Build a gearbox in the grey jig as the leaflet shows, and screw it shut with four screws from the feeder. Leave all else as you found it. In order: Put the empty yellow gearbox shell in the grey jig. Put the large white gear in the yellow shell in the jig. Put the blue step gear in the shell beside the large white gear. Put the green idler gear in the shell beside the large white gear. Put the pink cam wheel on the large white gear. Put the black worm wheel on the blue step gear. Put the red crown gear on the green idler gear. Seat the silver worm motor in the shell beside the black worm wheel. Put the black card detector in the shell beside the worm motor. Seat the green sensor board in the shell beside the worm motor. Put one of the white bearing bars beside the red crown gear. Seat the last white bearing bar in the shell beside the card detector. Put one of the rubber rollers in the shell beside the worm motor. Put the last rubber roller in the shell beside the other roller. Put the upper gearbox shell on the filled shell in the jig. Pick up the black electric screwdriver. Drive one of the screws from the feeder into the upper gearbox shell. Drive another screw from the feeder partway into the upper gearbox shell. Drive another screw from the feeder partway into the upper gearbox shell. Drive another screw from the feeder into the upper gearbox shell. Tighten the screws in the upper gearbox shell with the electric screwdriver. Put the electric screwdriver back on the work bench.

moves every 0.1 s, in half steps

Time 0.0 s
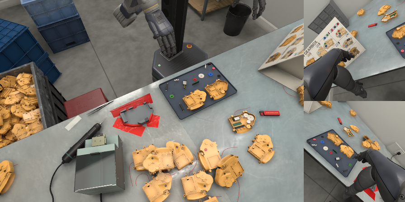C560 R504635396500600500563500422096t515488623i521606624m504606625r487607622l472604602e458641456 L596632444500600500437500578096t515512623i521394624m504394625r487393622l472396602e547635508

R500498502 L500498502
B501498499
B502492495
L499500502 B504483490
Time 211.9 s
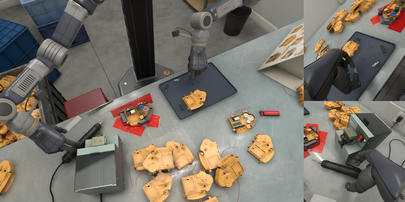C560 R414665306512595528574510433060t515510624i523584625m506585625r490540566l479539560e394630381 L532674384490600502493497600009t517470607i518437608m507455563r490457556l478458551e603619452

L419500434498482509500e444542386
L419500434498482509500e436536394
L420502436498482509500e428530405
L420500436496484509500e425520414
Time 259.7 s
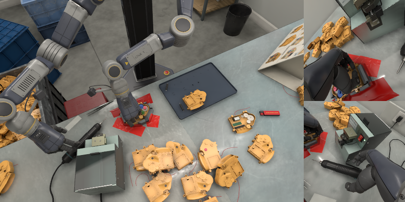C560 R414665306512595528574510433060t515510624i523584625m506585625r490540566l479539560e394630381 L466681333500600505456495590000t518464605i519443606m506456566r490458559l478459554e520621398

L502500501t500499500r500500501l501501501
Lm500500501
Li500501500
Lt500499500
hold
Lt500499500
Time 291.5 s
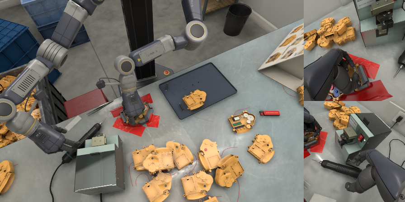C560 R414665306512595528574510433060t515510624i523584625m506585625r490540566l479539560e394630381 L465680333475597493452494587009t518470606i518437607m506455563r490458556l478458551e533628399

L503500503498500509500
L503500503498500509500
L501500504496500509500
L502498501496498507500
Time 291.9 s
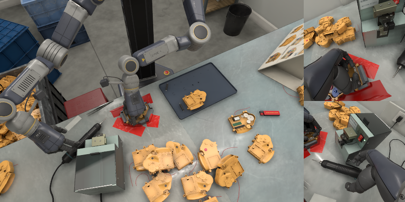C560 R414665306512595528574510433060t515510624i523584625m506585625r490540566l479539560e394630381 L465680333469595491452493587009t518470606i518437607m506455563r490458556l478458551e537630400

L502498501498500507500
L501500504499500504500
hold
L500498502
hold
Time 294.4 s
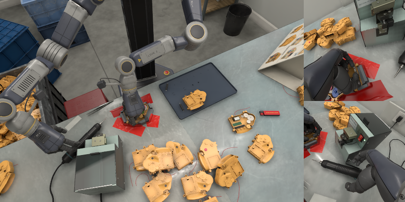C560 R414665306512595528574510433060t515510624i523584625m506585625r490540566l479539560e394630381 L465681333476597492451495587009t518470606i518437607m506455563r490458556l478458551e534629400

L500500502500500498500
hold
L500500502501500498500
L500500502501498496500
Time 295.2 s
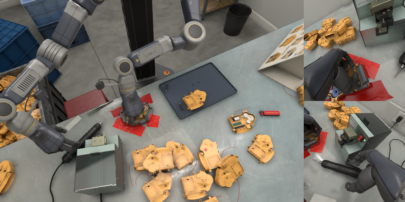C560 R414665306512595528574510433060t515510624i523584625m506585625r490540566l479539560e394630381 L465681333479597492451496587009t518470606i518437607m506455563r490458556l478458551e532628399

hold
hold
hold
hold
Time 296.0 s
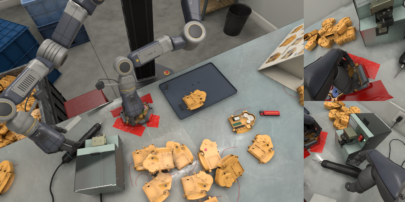C560 R414665306512595528574510433060t515510624i523584625m506585625r490540566l479539560e394630381 L465681333479597492451496587009t518470606i518437607m506455563r490458556l478458551e532628399

hold
hold
hold
Lt499498499i500503499
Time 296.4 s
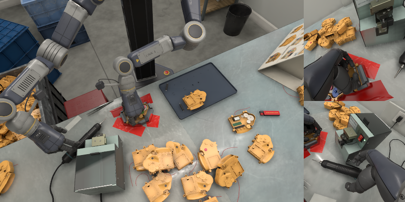C560 R414665306512595528574510433060t515510624i523584625m506585625r490540566l479539560e394630381 L465681333479597492451496587009t518470606i518437607m506455563r490458556l478458551e532628399

Lt500499500i500501500
Lt500501500i500499500
Lt500502500i500498500
hold
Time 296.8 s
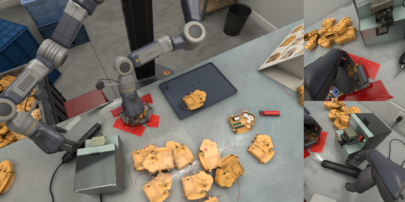C560 R414665306512595528574510433060t515510624i523584625m506585625r490540566l479539560e394630381 L465681333479597492451496587011t518471606i518435608m506455563r490458556l478458551e532628399

Li500499500
hold
L500496502
L500492502
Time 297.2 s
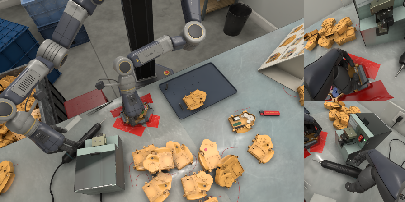C560 R414665306512595528574510433060t515510624i523584625m506585625r490540566l479539560e394630381 L465681333479597492451496587012t518472606i518435608m506455563r490458556l478458551e532628399

L500484502
L503474503m500501504r500502502l500501501
L503470503m500501507r500502506l500502505
L500474502m500502507r500500505l500501504
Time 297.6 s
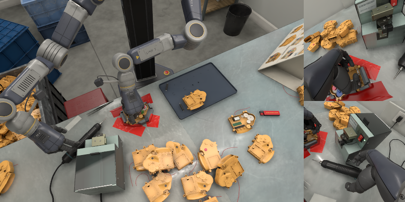C560 R414665306512595528574510433060t515510624i523584625m506585625r490540566l479539560e394630381 L465676333479597492450496587011t518472606i518435608m506457568r490460560l478460554e532627399

L500482502m500500506r500500504l500501503e499486494
Lm500500504r500500502l500500502
L500496502m500499503r500500502
Lr500500502l501500502
Lm500500501r500500502
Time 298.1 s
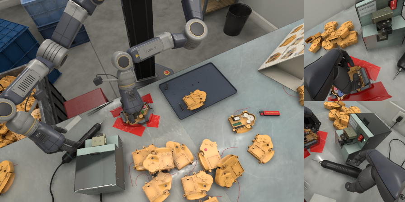C560 R414665306512595528574510433060t515510624i523584625m506585625r490540566l479539560e394630381 L465674333479597492450496587011t518472606i518435608m506456574r490459564l479460557e533625398

Lt500500501i499499502
Lt500505507i498493509l500500501
Lt500518516i497479517r500500501
Lt500531516i498467514l500500501
Lt501533510i500471507r500501501l500500501
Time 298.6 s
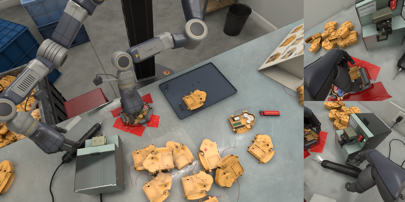C560 R414665306512595528574510433060t515510624i523584625m506585625r490540566l479539560e394630381 L465674333479597492451496587038t518488621i514414624m506457574r490459565l478460558e532625398

Lt498523502r500501501
Li501492498
Lt497504499l501501501
hold
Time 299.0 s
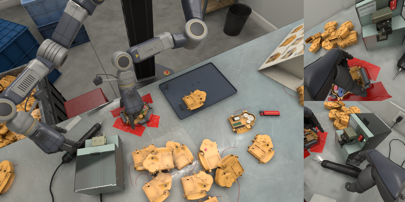C560 R414665306512595528574510433060t515510624i523584625m506585625r490540566l479539560e394630381 L465674333479597492451496587069t516511623i515398625m506457574r490460566l478461559e532625398

hold
L507498504500506500500t500497501i499504500
L516498504500514500500t500488501i499512500
L524498506501522498500t500488501
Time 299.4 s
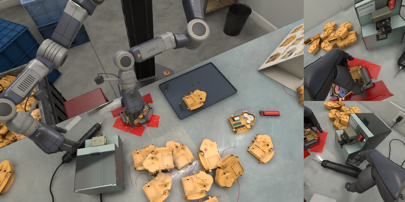C560 R414665306512595528574510433060t515510624i523584625m506585625r490540566l479539560e394630381 L466674333478597493455496589063t515508624i515404627m506457574r490460566l479461560e535626398

L533496508501528496500t500488500i500506499
L537496509501532496500t500490499i500508499
L540498511501536496500t500488500i500512500
L540496511501538496500t500487500i500512500e559498512
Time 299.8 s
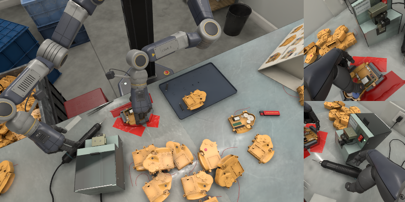C560 R414665306512595528574510433060t515510624i523584625m506585625r490540566l479539560e394630381 L474674335481598499478497598041t515493624i515417625m506457574r490460566l479461560e547627401

L540496511499536496500t500487500i500512500e557494512
L540496511499536496500t500490500i500512500
L538496511499536496500t500491500i500512500
L538496511499536496500t500492500i501511500
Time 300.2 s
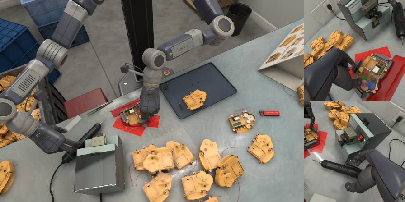C560 R414665306512595528574510433060t515510624i523584625m506585625r490540566l479539560e394630381 L483673337485599503506498600021t515479624i515431626m506457574r490460566l479461560e560627404

L540496511499536496500t500491500i500506500
L540496511499536496500t500496500i500502500
L540496511499536494500t501497499i501506498m500500499r500499499l500499499
L540496511497538495500t500498500i500502500m500500501r500499500l500499500e535490518
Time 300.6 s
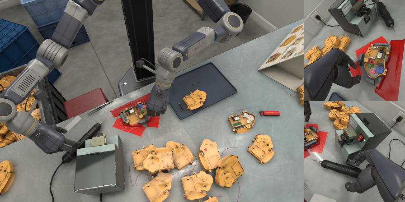C560 R414665306512595528574510433060t515510624i523584625m506585625r490540566l479539560e394630381 L492673339490599506533498594010t515472624i515438625m506457574r490460566l479461559e569626409

L538496513497538497500t500496500e534490518
L538496513497536497500r500500501l500500501
L540496511497536497500t500499500i500502500
L540496511497538497500t500495499i501506498m500500498r500500498l500500499
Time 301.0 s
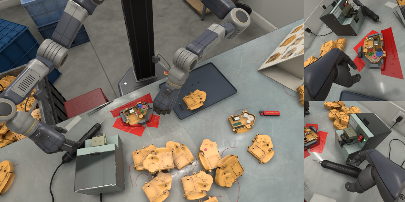C560 R414665306512595528574510433060t515510624i523584625m506585625r490540566l479539560e394630381 L500672341494600505558499581006t515469624i515439626m506457575r490460566l479461560e576625413

L538496513497538497500t500499500i500499500m500499500r499500500l500501500
L540496512495536497500i500498500
L540496512496536499500m500500501r500500501
L540496511496538499500
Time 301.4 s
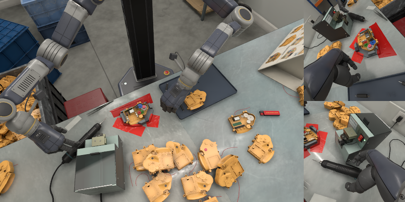C560 R414665306512595528574510433060t515510624i523584625m506585625r490540566l479539560e394630381 L509671343497600503579500562005t515468624i516439625m506456574r490460566l479461560e580626417

L540498511495538497500e510496506
L545504513495534497500
L551510514498530499500
L545514513498520500500
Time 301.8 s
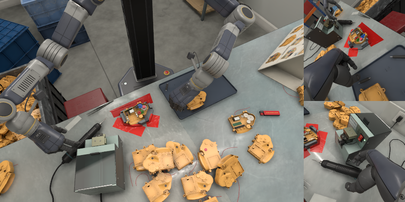C560 R414665306512595528574510433060t515510624i523584625m506585625r490540566l479539560e394630381 L519672346499600501592500539005t515468624i516439625m507456575r490460566l479461560e582627420

L532514511498510500500
L516508506
L505502503
hold
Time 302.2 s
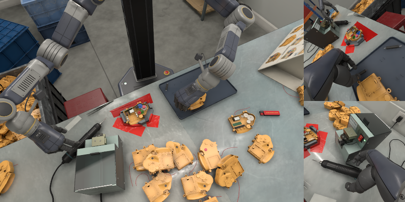C560 R414665306512595528574510433060t515510624i523584625m506585625r490540566l479539560e394630381 L523675347499600500594501535005t515468624i516439625m507456575r490460566l479461560e583628422

hold
hold
L500500502
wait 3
L501506506
L502514510500498498500
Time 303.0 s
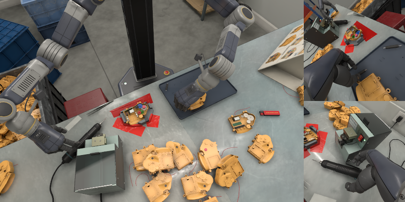C560 R414665306512595528574510433060t515510624i523584625m506585625r490540566l479539560e394630381 L523676347500600500594500535005t515468624i516439625m507456575r490460566l479461560e583629422

L504518507
L501518504500500500500
L501516504
L501512504
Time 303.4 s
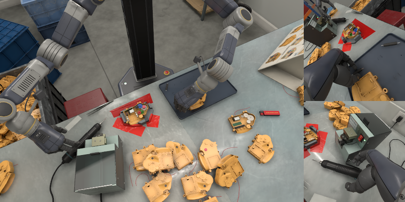C560 R414665306512595528574510433060t515510624i523584625m506585625r490540566l479539560e394630381 L524680348500600500593500536005t515468624i516439625m507456575r490460566l479461560e583631423

L502506501
hold
L500498502
Lt500496500i500503500
Lt500495500i500504500
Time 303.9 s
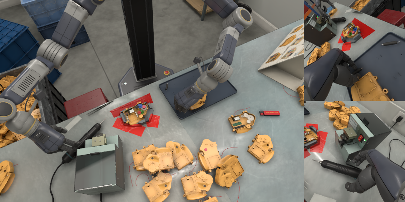C560 R414665306512595528574510433060t515510624i523584625m506585625r490540566l479539560e394630381 L524680348500600500593500536003t515466624i516440625m507457575r490460566l479461560e583631423

hold
Lt500496500i501504500
Lt500496500i500499500
Li500499500
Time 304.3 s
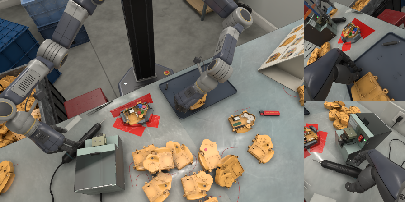C560 R414665306512595528574510433060t515510624i523584625m506585625r490540566l479539560e394630381 L524680348500600500593500536000t515462624i516442626m507457575r490460566l479461560e583631423

Lt500498499i500504499m500500499r500500499l500499499
Lt500498499m500500497r500500497l501499498
Lt500497499i501506499l501500497
Lm500500497r500500497l501500497
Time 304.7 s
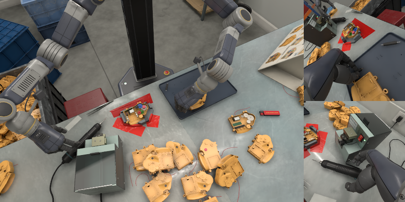C560 R414665306512595528574510433060t515510624i523584625m506585625r490540566l479539560e394630381 L524680348500600500593500536000t515461624i516444626m507456572r490460563l479461557e583631423

Lt500496499m500500497r500500497
Lm500500497r500499498
Ll500499499
hold
L500494502e501490496
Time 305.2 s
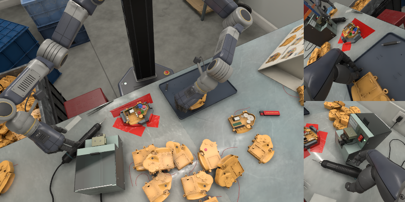C560 R414665306512595528574510433060t515510624i523584625m506585625r490540566l479539560e394630381 L524680348500600500593500536000t515461624i516444626m507456569r490459561l479460555e583631423

L500486502
L501474504
L501468510
L501472529
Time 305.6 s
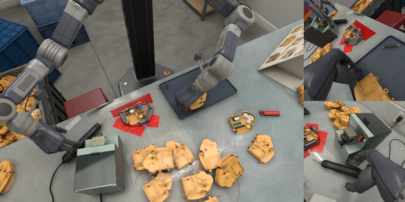C560 R414665306512595528574510433060t515510624i523584625m506585625r490540566l479539560e394630381 L524675348500600500593500536000t515461624i516444626m507456569r490459561l479460555e584629423

L500484549
L501494560e526506537
L502498564
L502498565
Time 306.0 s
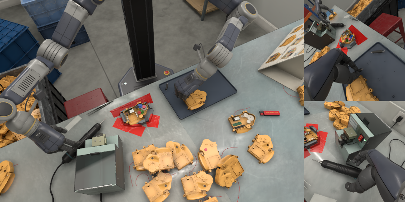C560 R414665306512595528574510433060t515510624i523584625m506585625r490540566l479539560e394630381 L524673360500600500593500536000t515461624i516444626m507456569r490459561l479460555e590630432

L500502564
L500508558
L500516549502500500500
L501522529
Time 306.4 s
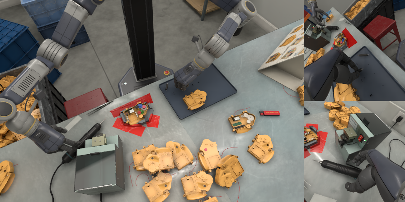C560 R414665306512595528574510433060t515510624i523584625m506585625r490540566l479539560e394630381 L524675373500600500593500536000t515461624i516444626m507456569r490459561l479460555e593634442

L501524510e500506508
L501520504
L500512502t501497499i500503499
L500506502t500499500i500501500
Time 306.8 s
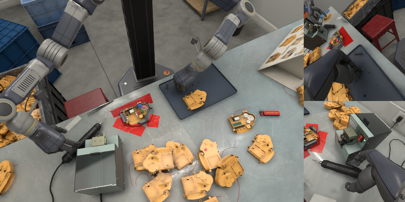C560 R414665306512595528574510433060t515510624i523584625m506585625r490540566l479539560e394630381 L524680374500600500593500536000t515461624i516444626m507456569r490459561l479460555e593636443

Lt500501500i500499500
Lt500502500i500498500
Lt500504500i500497500
Lt500504500i500496500
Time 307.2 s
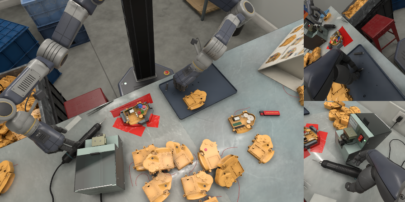C560 R414665306512595528574510433060t515510624i523584625m506585625r490540566l479539560e394630381 L524680374500600500593500536000t515463624i516442626m507456569r490459561l479460555e593636443

Lt500504500
Lt500504500
hold
hold
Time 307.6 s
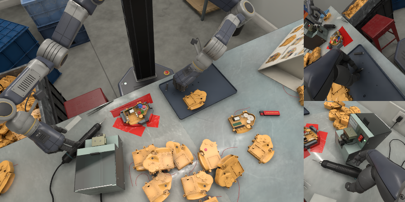C560 R414665306512595528574510433060t515510624i523584625m506585625r490540566l479539560e394630381 L524680374500600500593500536005t515467624i516439626m507456569r490459561l479460555e593636443

hold
hold
L500490502
L500480502
L500472502m500500502r500500502l500500502
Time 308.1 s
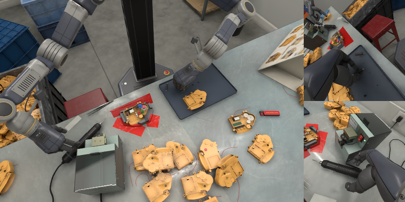C560 R414665306512595528574510433060t515510624i523584625m506585625r490540566l479539560e394630381 L524678374500600501593499536005t515468624i516439626m507456569r490459561l479460555e593635443

L500472502r500501503l500501502
L500482502m500500502l500501503
Lm500500502r500500502
Li499500499m500500502r500500502l500500502
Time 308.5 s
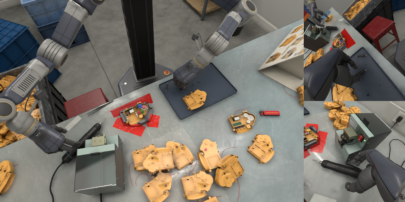C560 R414665306512595528574510433060t515510624i523584625m506585625r490540566l479539560e394630381 L524674374500600501593500536006t515468624i516439626m507457571r490460564l479461558e594634442

Lm500500502
Li499499500m500500502
Lt500504501i499493502
Lt500518503i499479503
Lt500533501i499466500
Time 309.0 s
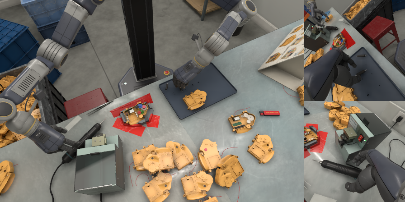C560 R414665306512595528574510433060t515510624i523584625m506585625r490540566l479539560e394630381 L524674374500600500593500536022t515478626i514426628m507457574r490460566l478461559e593634442

Lt500538498i500464497
Lt500529496i501475496
hold
hold
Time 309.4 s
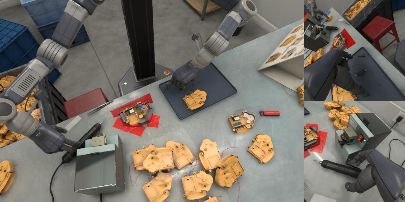C560 R414665306512595528574510433060t515510624i523584625m506585625r490540566l479539560e394630381 L524674374500600500593500536071t515512623i515396624m507457574r490460566l478461559e593634442

hold
L497502505498496500500t500496501i500504501
L496506509499492502500t500488501i500512501
L496508509499492502500t500486501i500512501
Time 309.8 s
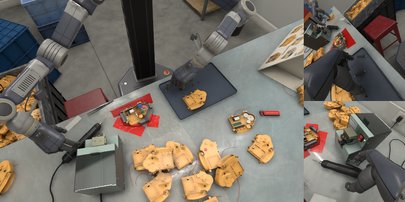C560 R414665306512595528574510433060t515510624i523584625m506585625r490540566l479539560e394630381 L523675375499600500592501539059t515505624i515405626m507457574r490460566l478461559e593635444

L498508509499492502500t500488498i500508499
L498504507t500490493i500509490
Lt501488486i500511485
Lt501489485i501511484
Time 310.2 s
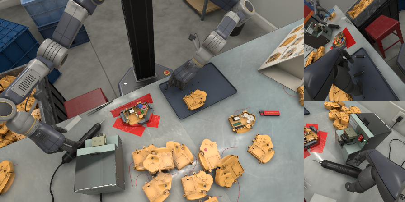C560 R414665306512595528574510433060t515510624i523584625m506585625r490540566l479539560e394630381 L522676375498600499591502542036t516489615i515419614m507457574r490460566l478461559e593636446

Lt501488489i501509490
Lt501488494i501510496
Li501509499
Lt501490499i501511500
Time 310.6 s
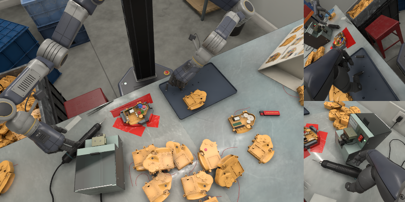C560 R414665306512595528574510433060t515510624i523584625m506585625r490540566l479539560e394630381 L522676375498600499591502542018t517476606i517431608m507457574r490460566l478461559e593636446

Li501505500
L502500501i501505500
L502512501500502500500t500499500i500501499
L503524503500506500500t499504500i500504499m500500499r500500499l500500499
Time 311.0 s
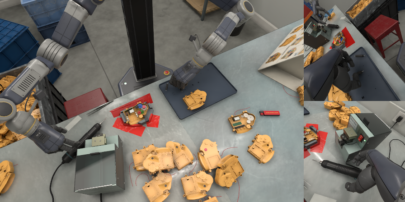C560 R414665306512595528574510433060t515510624i523584625m506585625r490540566l479539560e394630381 L523678375498600499591502541009t517470607i518436608m507457574r490460566l478461559e593637446

L501528504t500502500i500501500m500500501r500500501l501500500e496506501
L501528504500502500500i500501500
L500524502t500497499i500501499m500500499r500500499l500500499
L500518502t500497500i500500501m499500500r499500500l500500501
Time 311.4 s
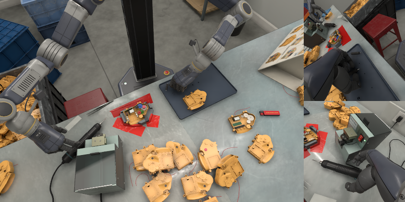C560 R414665306512595528574510433060t515510624i523584625m506585625r490540566l479539560e394630381 L523684376498600500592502539009t517471606i518438607m507457573r491460565l479461559e592639447

L500510502t500498499i500502499m500500499r500500499l500500499
Lt500498500i500499500m500500501r500500501l500500501
L500498502i500499500
Lt500498501i500503501
Lt500496501
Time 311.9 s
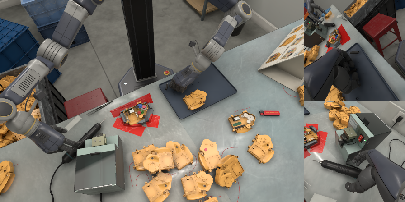C560 R414665306512595528574510433060t515510624i523584625m506585625r490540566l479539560e394630381 L523685376499600500592501539007t517469606i518438608m507457574r490460566l479461560e592639447

Lt500496500i500505500
Lt500496500i500505500
Li500505500
Lt500498500i500505500
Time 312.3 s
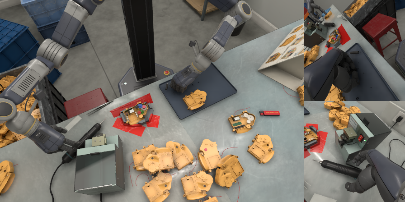C560 R414665306512595528574510433060t515510624i523584625m506585625r490540566l479539560e394630381 L523685376499600500592502539000t517464607i518444608m507457574r490460566l479461560e592639447

Lt500502499i500501499
Lt501500498i501502498m500500499r500500499l500500499
Lm500500497r500500497l500500497
Lt500498499i500502499
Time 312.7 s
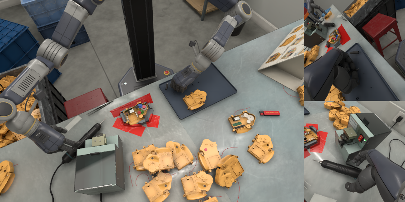C560 R414665306512595528574510433060t515510624i523584625m506585625r490540566l479539560e394630381 L523685376499600500592501539000t518465606i519445608m507457573r490460565l478461559e592639447

Lm500500497r500500497
Lm500500497r500499498l501499498
Li500503499r500499498
hold
